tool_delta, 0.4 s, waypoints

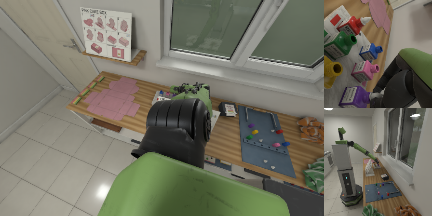R 116 751 676, 18 87 46, -90 -5 44, 1, tips 13 36 124, 16 58 126, 6 45 65, -10 43 57. Base. Head -72 56. Camera 1605, 0 83 56, 100 0 0

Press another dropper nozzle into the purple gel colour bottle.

R503498503500500500499t505514495i503484494m500500498r500501499 B500500500
